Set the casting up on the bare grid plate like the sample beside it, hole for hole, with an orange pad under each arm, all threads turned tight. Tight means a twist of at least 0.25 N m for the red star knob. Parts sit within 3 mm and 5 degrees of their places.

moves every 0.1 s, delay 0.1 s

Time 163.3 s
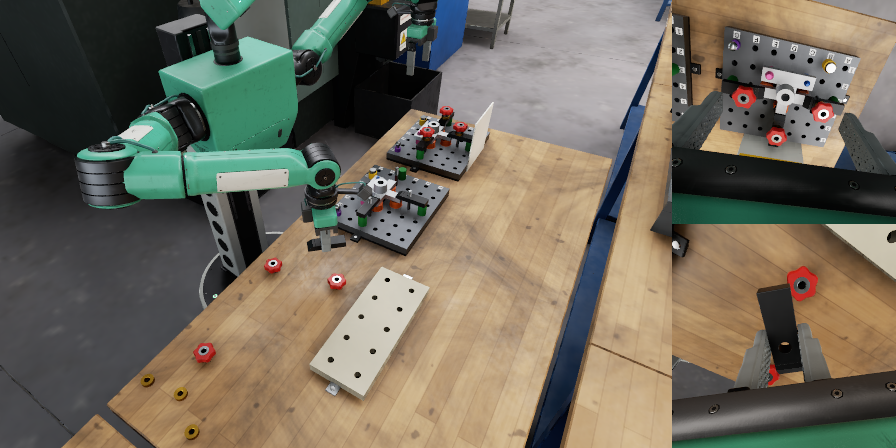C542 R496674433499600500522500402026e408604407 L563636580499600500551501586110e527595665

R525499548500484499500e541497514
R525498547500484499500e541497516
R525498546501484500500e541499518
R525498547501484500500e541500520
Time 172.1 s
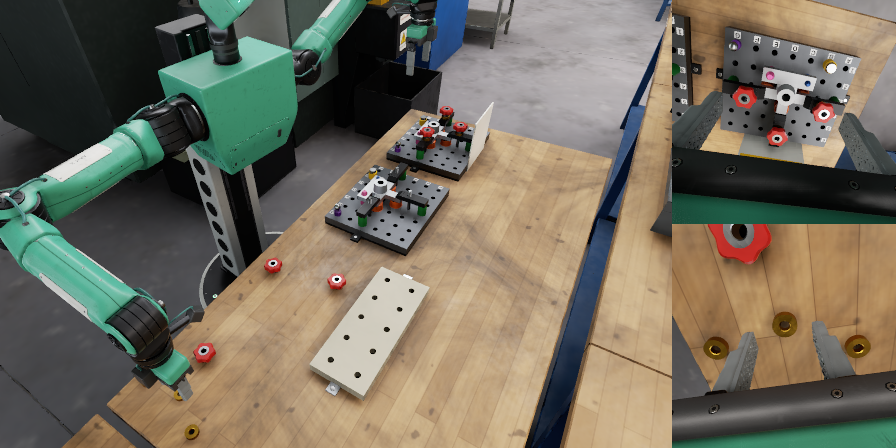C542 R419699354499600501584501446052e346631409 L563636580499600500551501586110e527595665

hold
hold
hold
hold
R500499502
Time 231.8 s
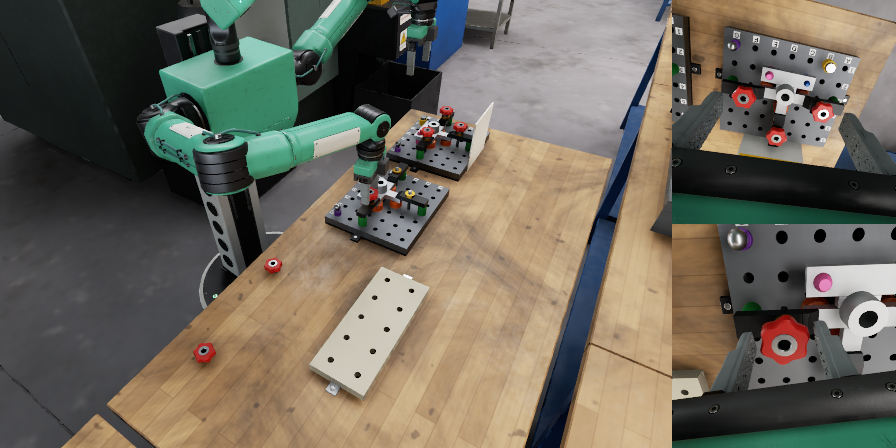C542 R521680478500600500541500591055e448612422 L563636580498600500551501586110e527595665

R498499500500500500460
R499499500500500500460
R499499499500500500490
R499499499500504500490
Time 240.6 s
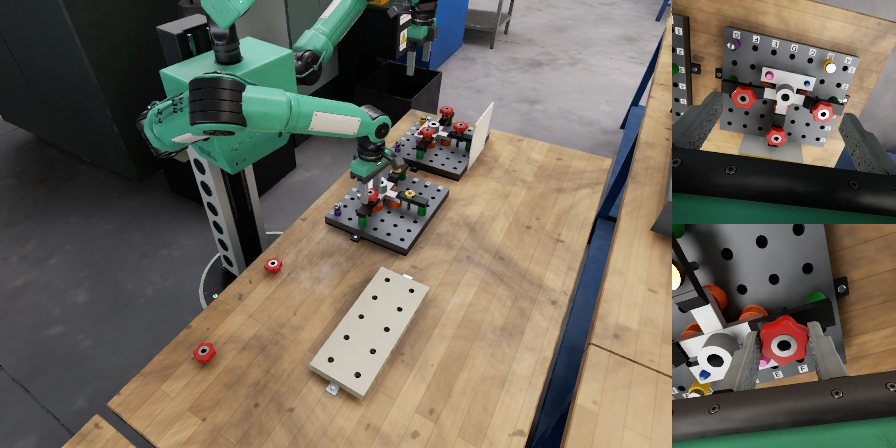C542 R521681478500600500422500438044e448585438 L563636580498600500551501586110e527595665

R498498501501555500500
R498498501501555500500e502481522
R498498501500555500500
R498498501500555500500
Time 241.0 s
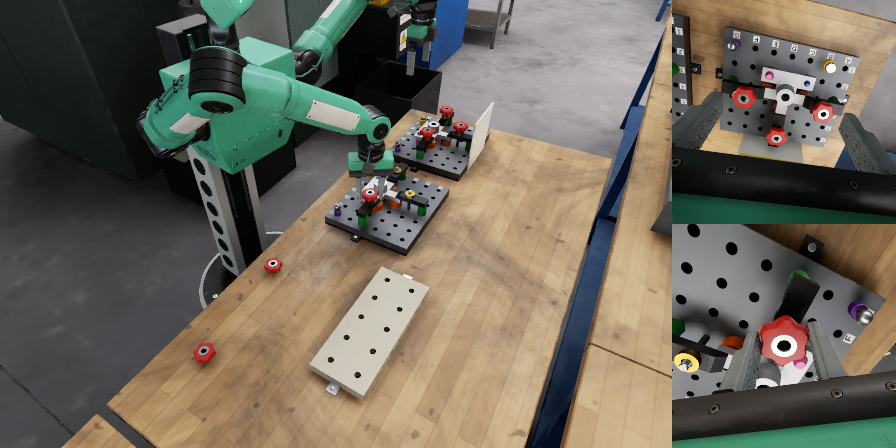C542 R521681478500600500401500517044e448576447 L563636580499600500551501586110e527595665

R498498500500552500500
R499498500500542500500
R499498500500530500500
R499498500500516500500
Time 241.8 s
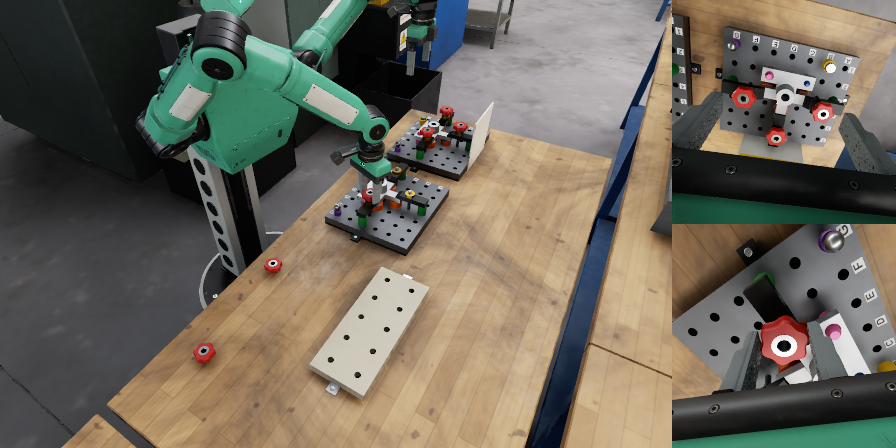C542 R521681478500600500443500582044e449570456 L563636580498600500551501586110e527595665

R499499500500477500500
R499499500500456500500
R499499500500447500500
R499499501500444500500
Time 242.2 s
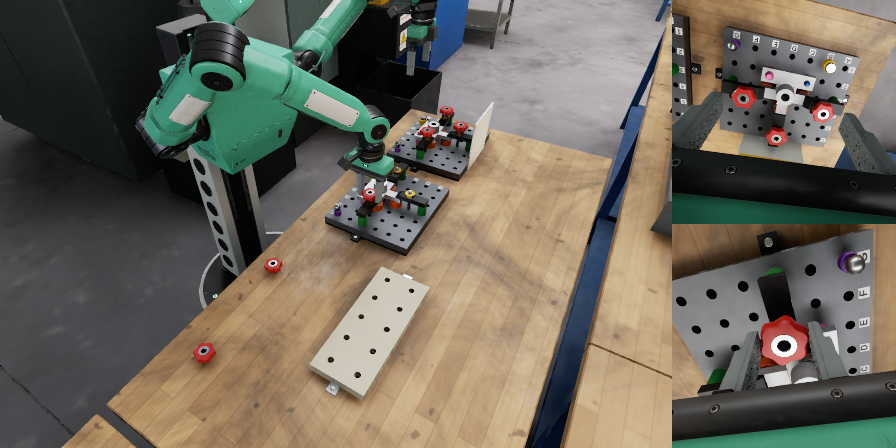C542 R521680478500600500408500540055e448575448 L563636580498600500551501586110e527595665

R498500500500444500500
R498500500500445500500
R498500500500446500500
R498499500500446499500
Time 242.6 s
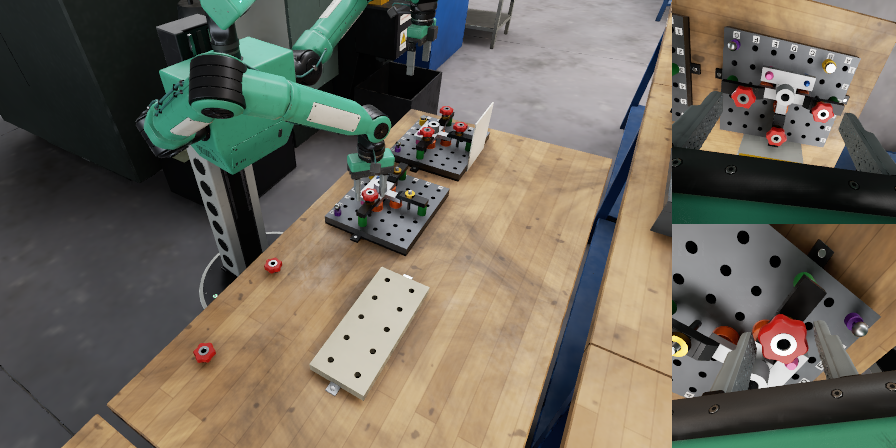C542 R521681478499600500409499458055e448584439 L563636580498600500551501586110e527595665

R498499500500445499500
R499500500500445500500e502519487
R499500500500446500500
R499499500500445500500
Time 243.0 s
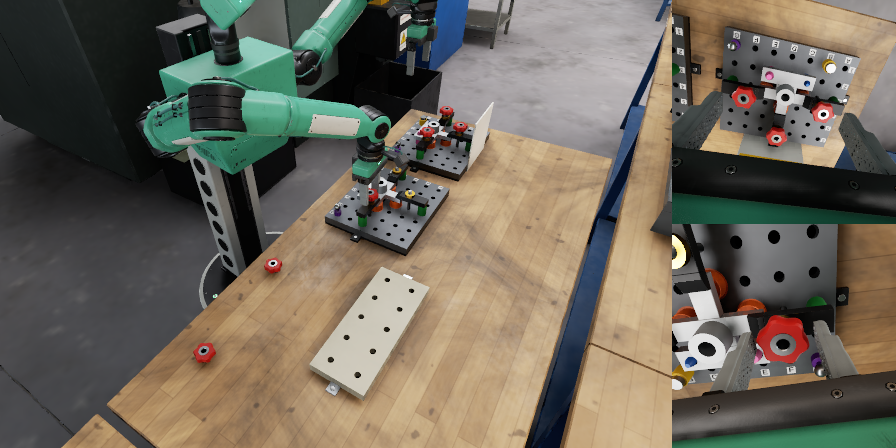C542 R521681478500600500470500405055e447592432 L563636580498600500551501586110e527595665

R498499500500445500500e501517490
R498499500500445500500
R498499500500445500500
R499500500500446500500e502516493
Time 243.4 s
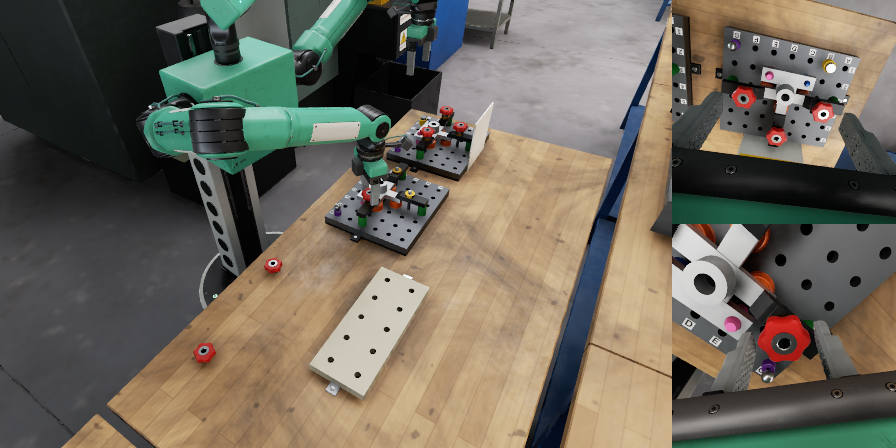C542 R521681478500600500551500414055e447599428 L563636580498600500551501586110e527595665

R499500500500446500500
R499499500500445500500e501513495
R498499500501445500500
R499499500501445500500
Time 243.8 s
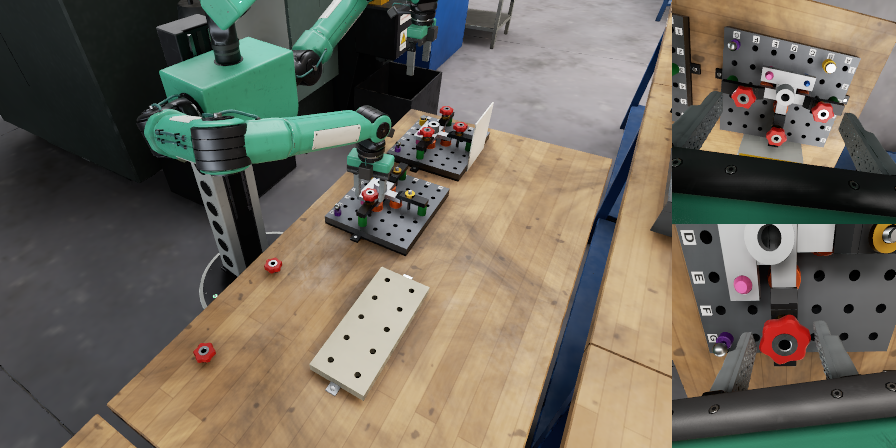C542 R521681478500600500598500480055e447605425 L563636580498600500551501586110e527595665

R498500500500445500500e502512496
R499499500500445499500
R499499500500445500500
R498500499500448500500e502511498
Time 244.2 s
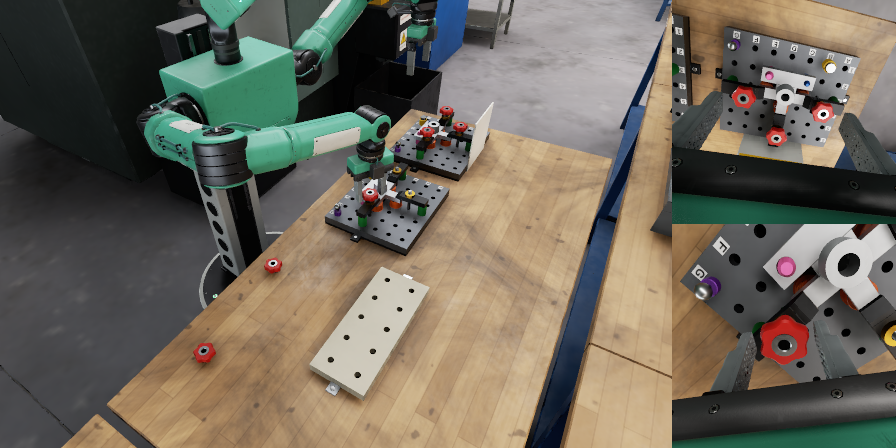C542 R521681478500600500580500560055e448611423 L563636580498600500551501586110e527595665

R498499500500457500500
R498499500500469500500
R499499500500483500500
R499499500
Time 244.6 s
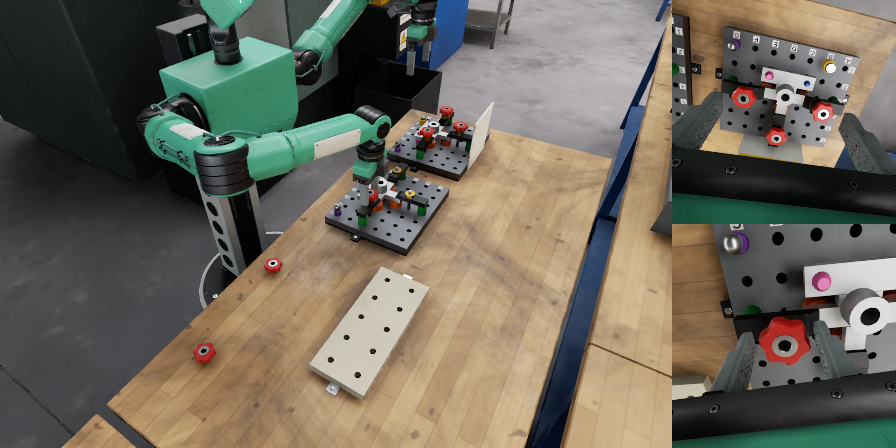C542 R521681478500600500543500590055e448613422 L563636580498600500551501586110e527595665

hold
R498499500500500499460
R499499500500500499460
R499499500500500500460
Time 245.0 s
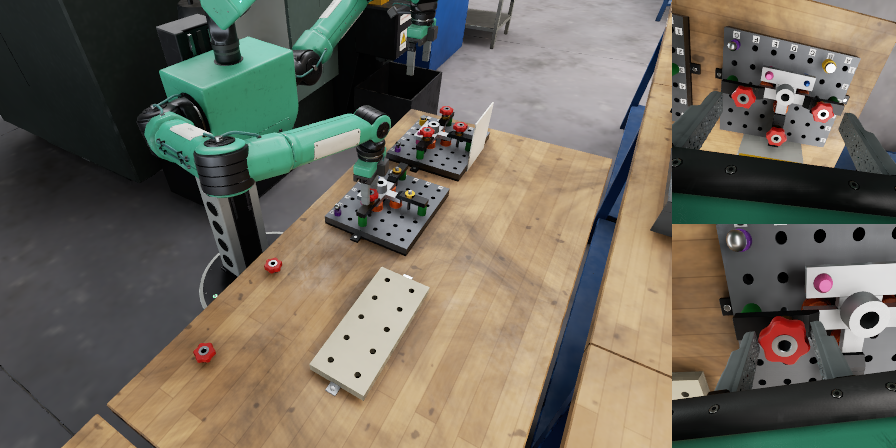C542 R521681478500600500542500591045e448613422 L563636580498600500551501586110e527595665

R499499500500500500490
R499499499500504500490
R499499499500524500490
R499499499500544500500e501491504
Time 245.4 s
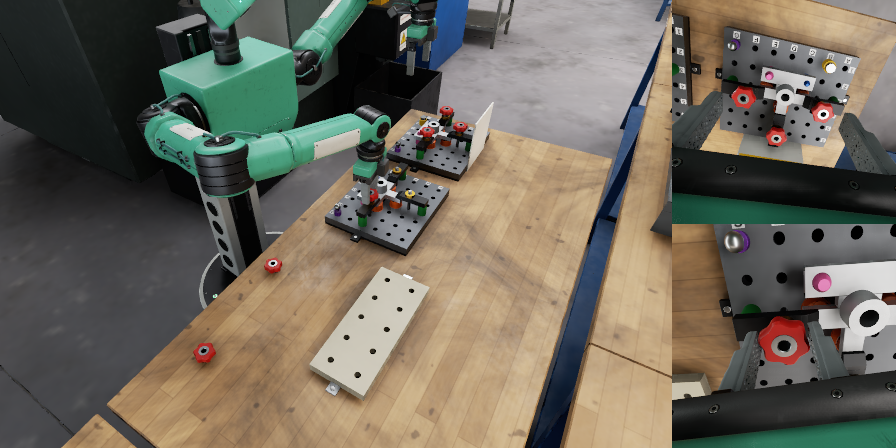C542 R521681478500600500555500583044e448613422 L563636580498600500551501586110e527595665

R499499499500553500500
R499499499500556500500
R498499499500556500500e501488505
R498499499500556500500
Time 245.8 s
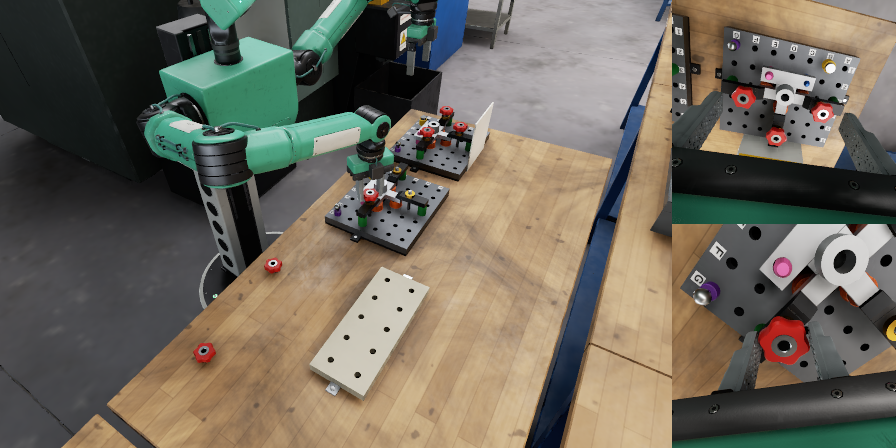C542 R521681478500600500599500516044e448608424 L563636580498600500551501586110e527595665

R498499499500555500500
R498499499500555500500e500486507
R498499499500556500500
R497499499500556501500
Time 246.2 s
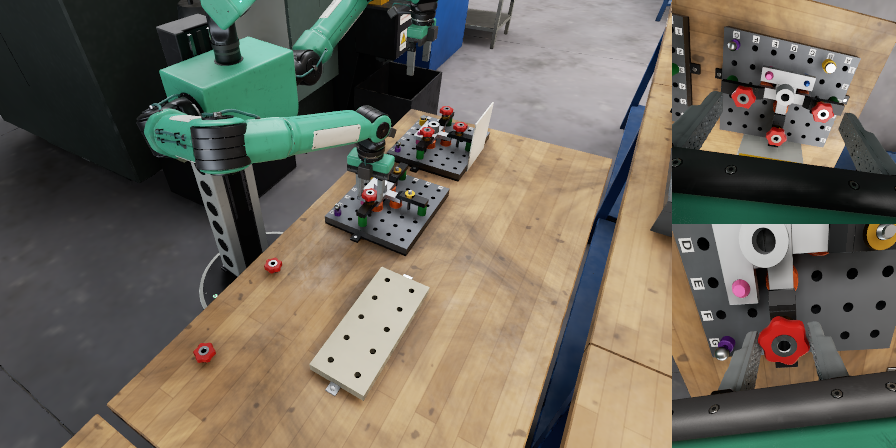C542 R521681478500600500578500437044e447602426 L563637580498600500551501586110e527595665

R497499499500555501500
R497499499500555501500e501485509
R497499499500555501500
R497499500500555501500
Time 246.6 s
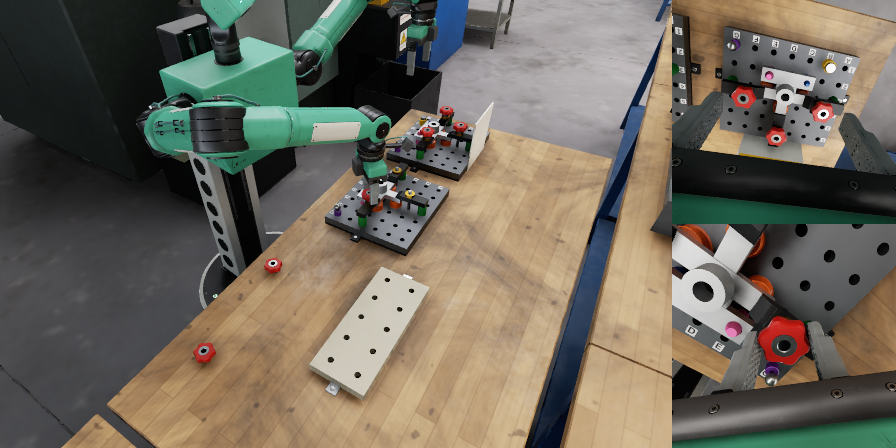C542 R522681478500600500506500400044e447595430 L563636580498600500551501586110e527595665

R497499500501556501500
R497498500501555500500e501482513
R497498500500556500500
R497498500500555500500
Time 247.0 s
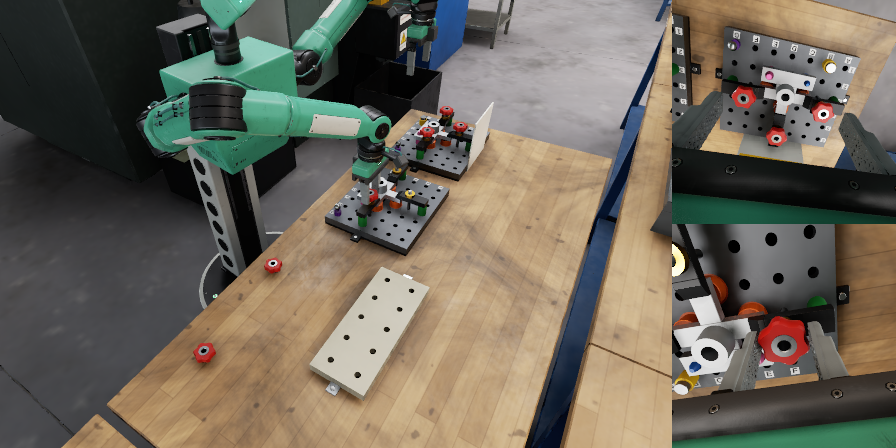C542 R521681478500600500430500429044e448588435 L563636580498600500551501586110e527595665

R497498500500548500500
R497498501500537500500
R498498501500522500500
hold
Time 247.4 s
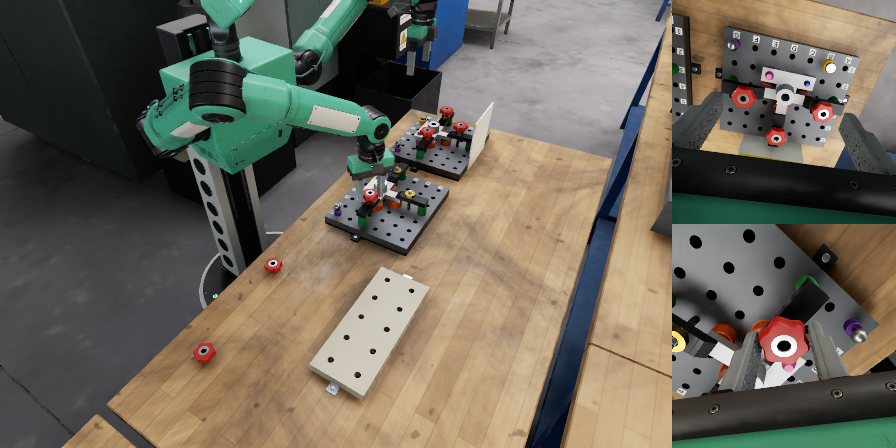C542 R521681478500600500403500476044e448583440 L563636580498600500551501586110e527595665

hold
R498498501501510500500
R498498501501518500500
R498498501500514500500
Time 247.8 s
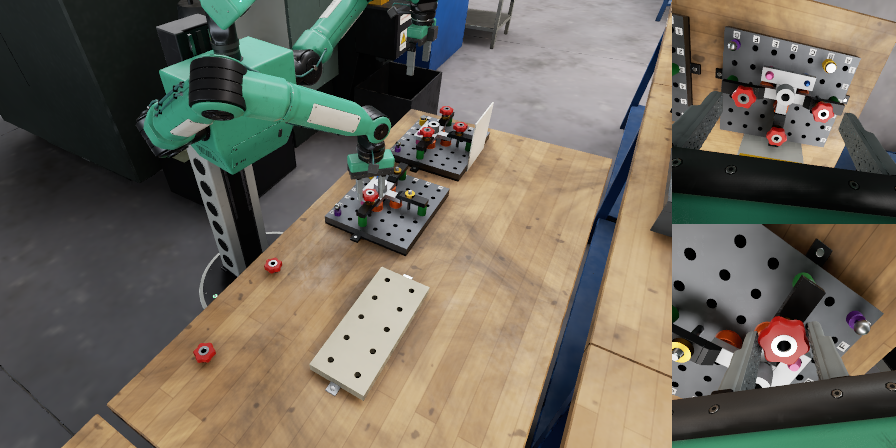C542 R521681478500600500401500489044e448581441 L563636580498600500551501586110e527595665

hold
hold
R498498500500522500500
R498498500500540500500e501486517
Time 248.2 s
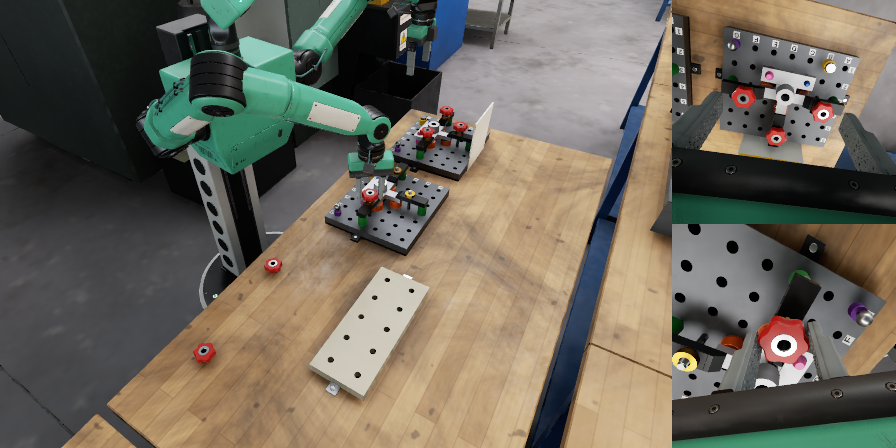C542 R521681478500600500400500507044e448580443 L563636580498600500551501586110e527595665

R498498500500529500500
hold
hold
hold
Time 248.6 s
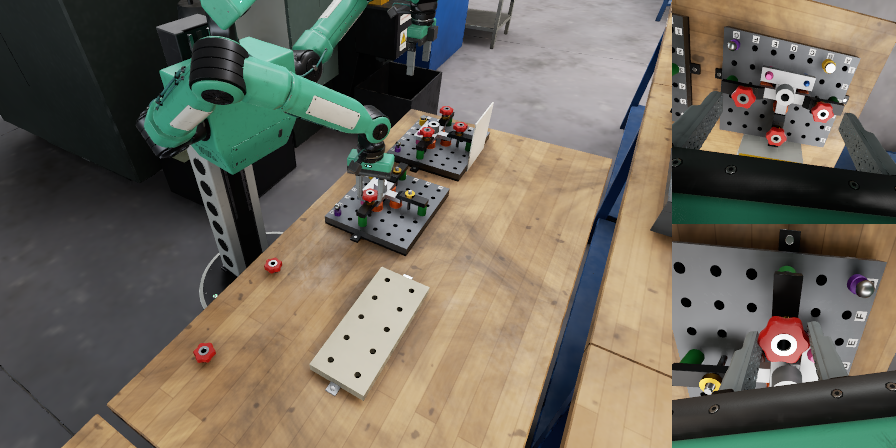C542 R521681478500600500405500530044e448577446 L563636580498600500551501586110e527595665

R498498500500502500510
hold
hold
hold
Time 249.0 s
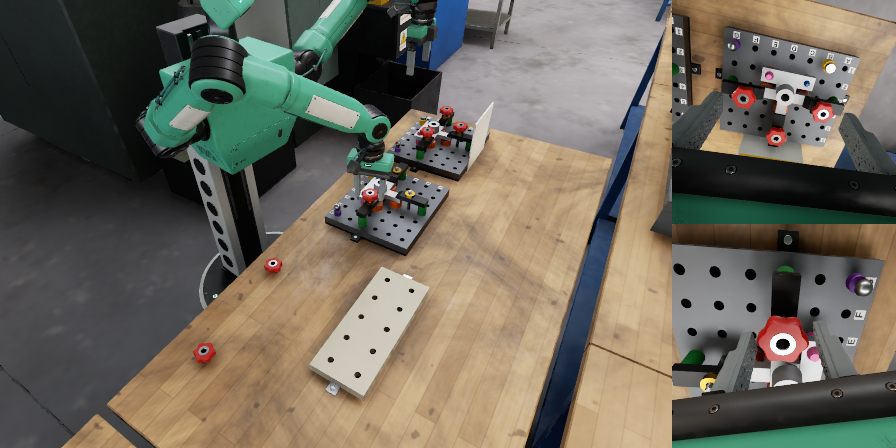C542 R521681478500600500405500532054e448577446 L563636580499600500551501586110e527595665

R499498499
R499487500
R498476499500500499503
R491474495500498499500
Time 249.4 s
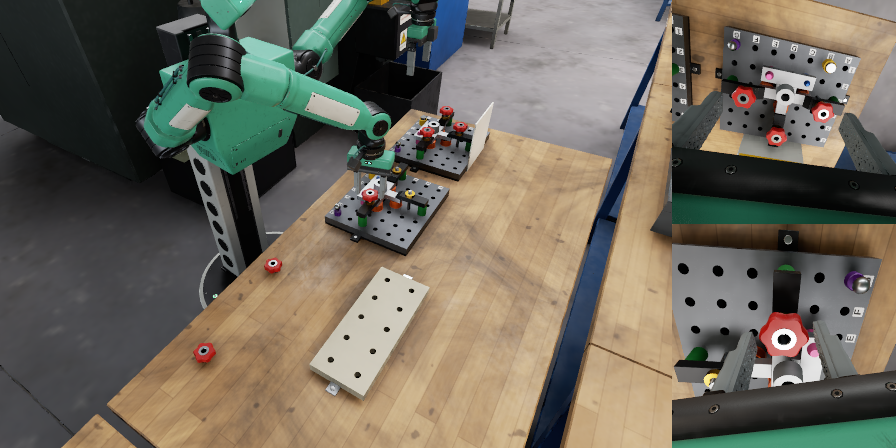C542 R521675478500600500405500532054e446575446 L563636580498600500551501586110e527595665

R484479490500494500506
R475487482500483500500
R468496478500472500503
R468499478500466501500
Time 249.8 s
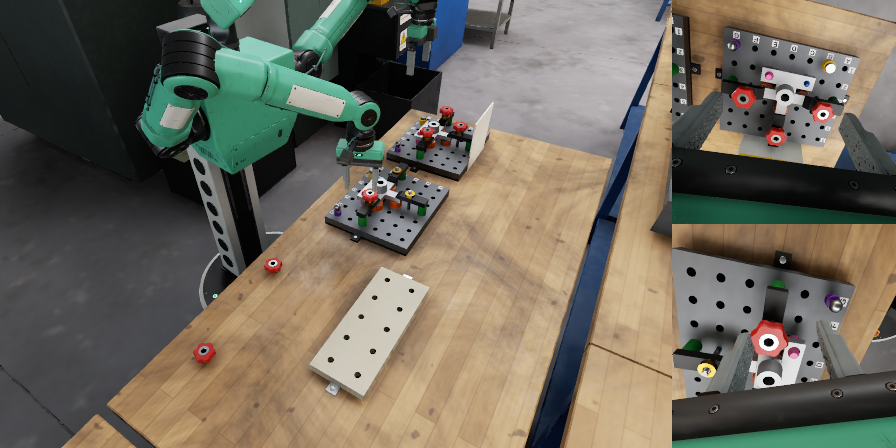C542 R511670471501600500400501507063e434573437 L563636580498600500551501586110e527595665

R473499481500464501503
R476499483500463500500
R476500484500464500503e477512477
R475500484500464500500e476512478
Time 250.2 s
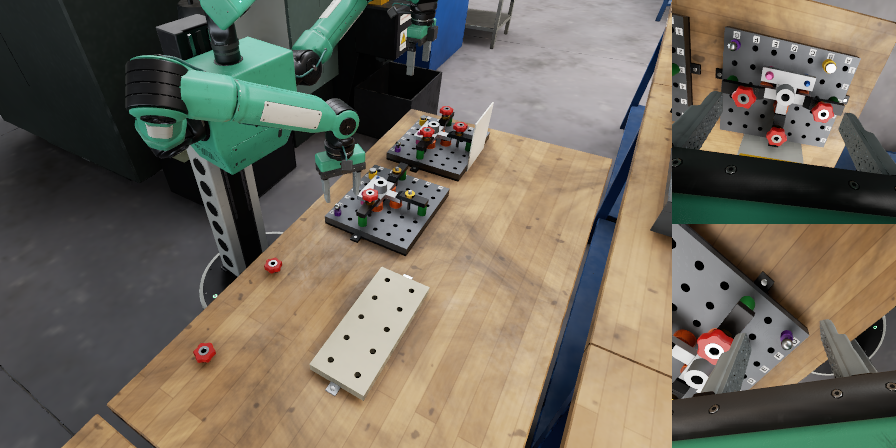C542 R500670464500600500411500454069e423578426 L563637580498600500551501586110e527595665

R474500483500463500500e476514478
R475501483500463500500e476515479
R476502483500463500500e475516481
R475502483500463500500e474516482
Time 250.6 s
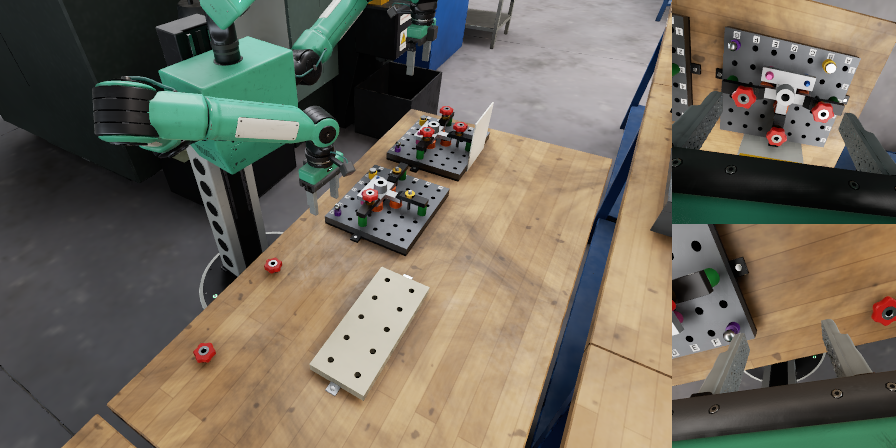C542 R489670457500600500450500413069e411584417 L563636580498600500551501586110e527595665

R475502484500463500503
R476503484500464500500
R476505483500464500500
R476506483500463500500e473517488
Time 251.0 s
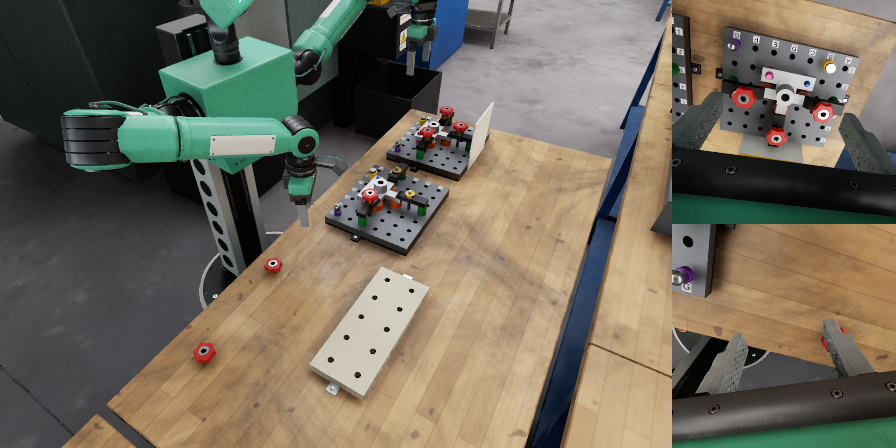C542 R479672450500600501504501400072e398592410 L563636580498600500551501586110e527595665

R476507484500463500500e474516490
R476508485499463500500e475517491
R477511485500463500500e475518492
R477514484500464500500
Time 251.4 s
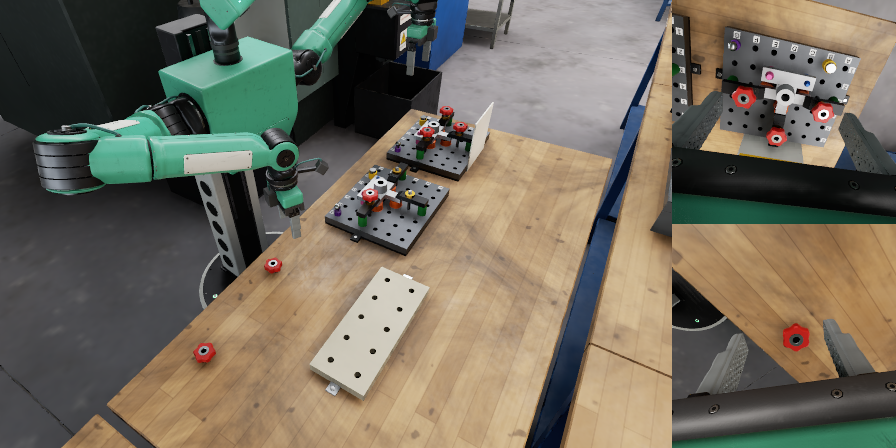C542 R468676443500600500557500418072e386600406 L563636580498600500551501586110e527595665

R477518484500465500500
R479526485500469500500
R481534487500476500500
R487532492500486500500e494515497
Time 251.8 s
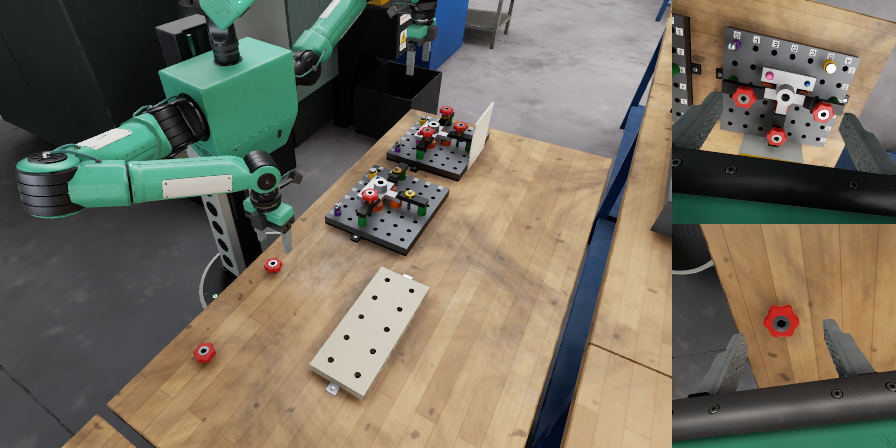C542 R459688437500600501588500452072e375611404 L563636580499600500551501586110e527595665

R494523497
R498512500
hold
R499499500
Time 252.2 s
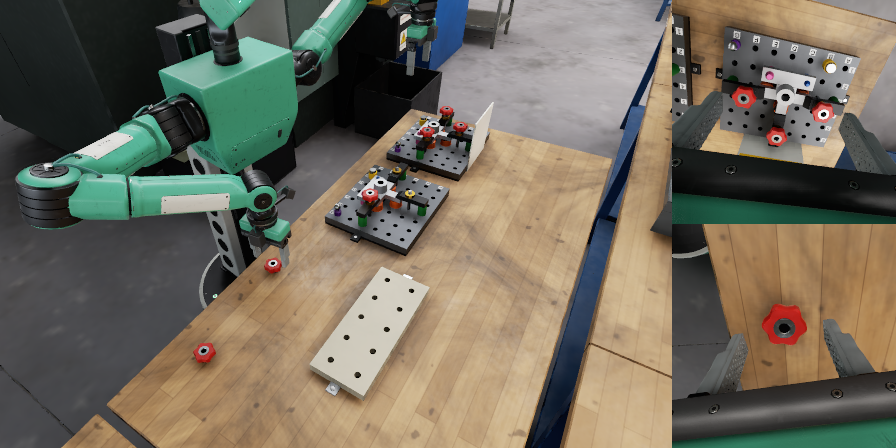C542 R458694436500600501590500456072e375613403 L563636580498600500551501586110e527595665

hold
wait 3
R500500501
hold
hold
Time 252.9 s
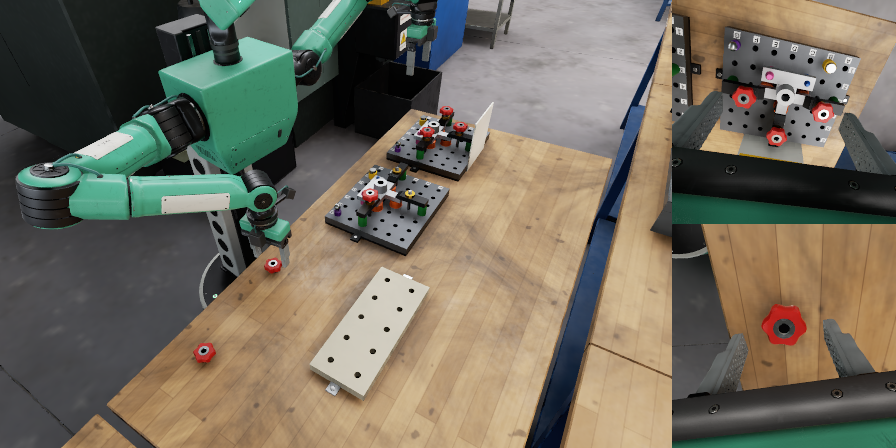C542 R458694436500600501590500456072e375613403 L563636580499600500551501586110e527595665

hold
R499505501499500500500
R499511501499500500486
R499514500
R499513500
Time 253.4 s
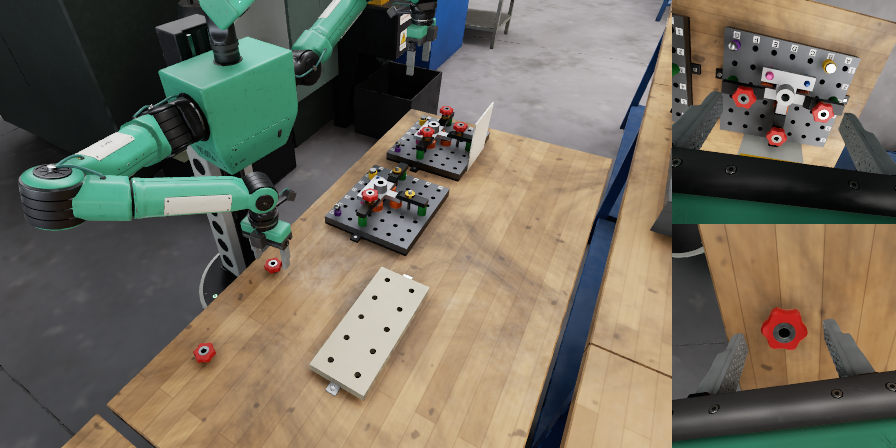C542 R458698436500600500590500456061e377614403 L563636580499600500551501586110e527595665

R499510500
R499505500
R499502501
R499500501
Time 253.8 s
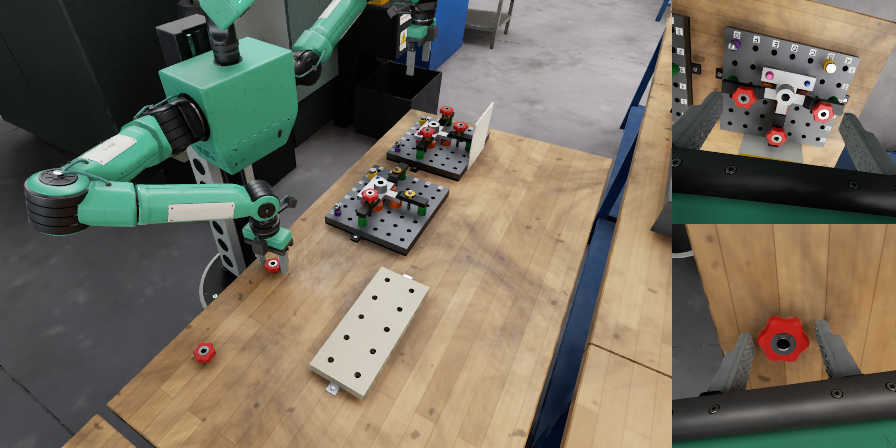C542 R458702436500600500590500456058e378615402 L563636580499600500551501586110e527595665

hold
R499499500500500500460
R499499500500500500460
R499499500500500500460
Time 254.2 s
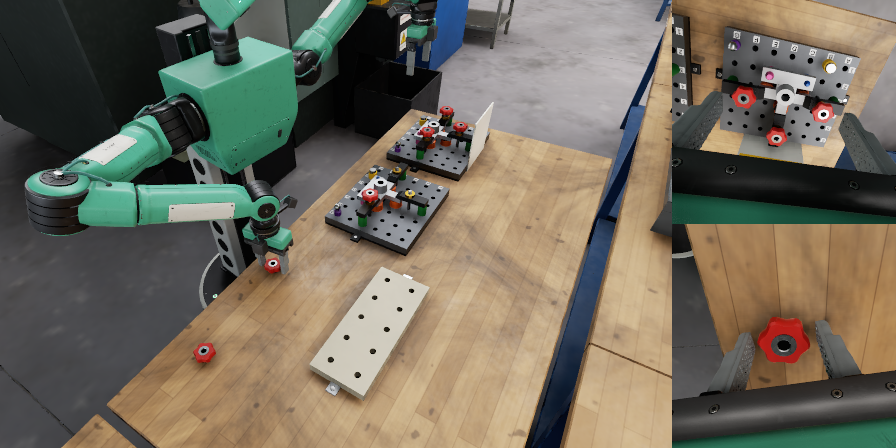C542 R458702436500600500590500456044e378615402 L563636580499600500551501586110e527595665

R499499500500500500490
R499499500500500500490
R499500501500500500490
hold
hold
R499499500
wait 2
R500485501
